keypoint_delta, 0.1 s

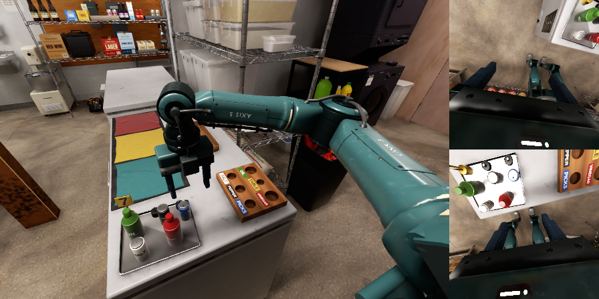R -81 337 319, 0 100 0, 91 0 41, 70. L -408 223 63, 1 100 1, 91 -1 41, 110. Base. Head -24 36. Camera 1407, 0 58 81, 100 0 0

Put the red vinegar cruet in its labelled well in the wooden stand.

R472525499500500501500500501 L500500500501500501501500501 B500500500
